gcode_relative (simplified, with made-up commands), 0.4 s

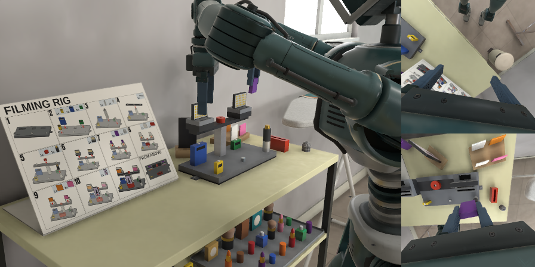R 317 -581 286, 8 -1 -100, -41 -91 -2, 37. L 416 -12 324, 0 0 -100, 0 100 0, 110. Base. Camera 296 927 534, 13 -95 -29, -99 -14 1

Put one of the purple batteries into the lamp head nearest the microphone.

T1 G91 G1 X56.4 Y-25.6 Z-13.0 A1.1 B4.0 C-6.4 S33.6
